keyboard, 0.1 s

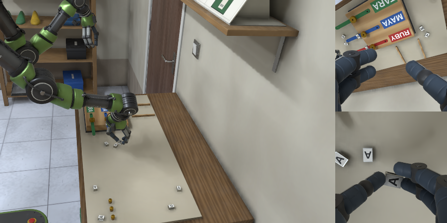R -132 875 1199, 15 97 21, 97 -11 -20, 13, tips 0 -15 144, 12 12 144, -12 18 146. L -323 568 1578, 23 96 -18, 28 11 95, 35, tips 0 27 145, 12 -25 147, -12 -26 146. Base. Camera 957, 5 51 86, 100 -10 0

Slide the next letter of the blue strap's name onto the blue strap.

R> a3 w3 q11 l2 x13
